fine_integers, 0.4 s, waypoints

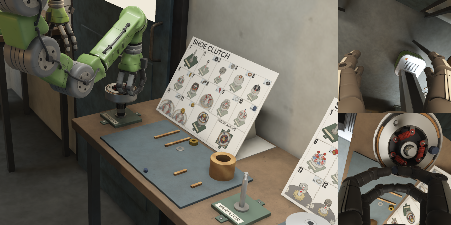R 505 -12 116, -1 1 -100, 87 49 0, 9, tips 18 -12 130, 18 13 130, -18 7 130, -18 -7 130. L 442 438 168, 0 0 -100, 34 -94 0, 126, tips 18 74 147, 18 -74 147, -18 -74 147, -18 74 147. Base. Camera -272 -1279 762, 54 73 -43, 82 -57 5
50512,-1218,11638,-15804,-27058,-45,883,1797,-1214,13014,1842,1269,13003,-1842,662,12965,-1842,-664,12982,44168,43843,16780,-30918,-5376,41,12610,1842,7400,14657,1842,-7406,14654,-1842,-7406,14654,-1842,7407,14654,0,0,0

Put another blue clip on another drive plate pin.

50494,-1247,11623,-15808,-27055,-39,667,1798,-1056,12939,1842,1168,13003,-1842,562,12965,-1842,-564,12982,44145,43823,16800,-30917,-5376,42,12610,1842,7400,14657,1842,-7408,14654,-1842,-7408,14653,-1842,7408,14654,2,-3,1
